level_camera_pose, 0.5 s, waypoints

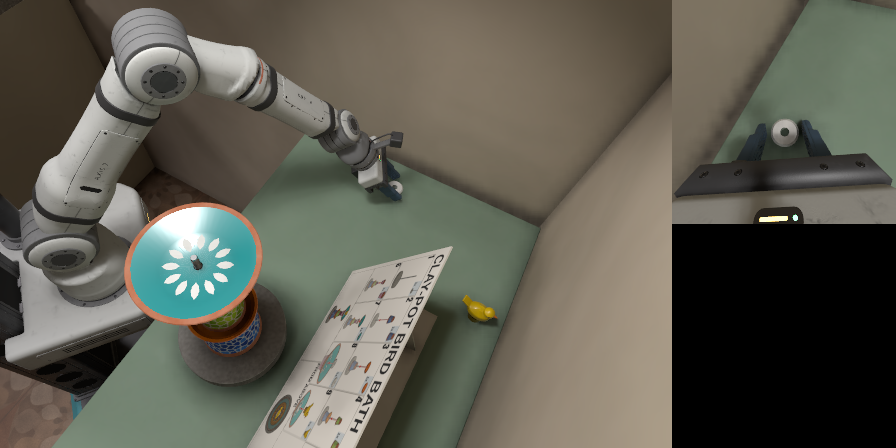R 165 841 596, 62 79 -1, -1 0 -100, 50. Base. Camera 859, 3 86 50, 100 -3 0
R541710399562579499499500400050 B500500500

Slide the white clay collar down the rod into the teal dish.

R541710399562579499499500400029
